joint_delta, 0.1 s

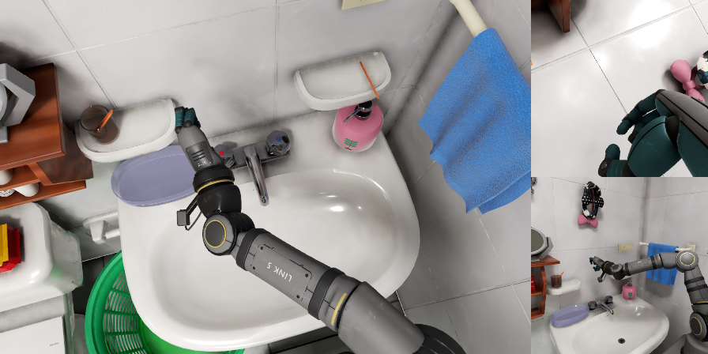R joints 30 31 62 98 -149 43 111, 661 145 334, 84 -11 -54, 55 22 81, 7, tips 14 25 91, 15 54 92, 5 37 62. Torso joints 498. Camera 285 112 966, 36 -9 -93, -27 -96 -1

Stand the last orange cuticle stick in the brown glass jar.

R557485507541579592580499t500500500i500500500m500500500
